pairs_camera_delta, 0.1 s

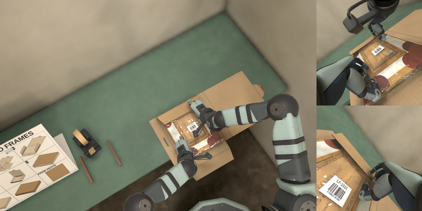R 162 28 1351, -1 22 97, -49 -85 19, 24, tips 14 20 90, 12 76 96, 5 37 62, -8 34 56. L 130 180 1307, 34 20 92, 49 79 -35, 27, tips 13 -12 90, 13 -66 91, 6 -36 62, -8 -34 55. Base. Camera 2099, -6 -35 -93

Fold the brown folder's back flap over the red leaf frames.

R: position x=+0 y=-1 z=+7 rotation rx=-0.3 ry=+0.2 rz=+0.0 grip=-2 thumb thumb_x=+0 thumb_y=-2 thumb_z=+0 index index_x=+1 index_y=-9 index_z=+0 middle middle_x=+0 middle_y=+0 middle_z=-1 ring ring_x=+0 ring_y=+0 ring_z=-2 | L: position x=+0 y=+3 z=+8 rotation rx=-1.2 ry=+0.5 rz=+0.1 grip=+6 thumb thumb_x=-1 thumb_y=+0 thumb_z=+0 index index_x=-3 index_y=-13 index_z=+4 middle middle_x=+0 middle_y=-1 middle_z=-1 ring ring_x=+0 ring_y=+0 ring_z=-1 | base forward=+0 left=+0 turn_left=+0.0
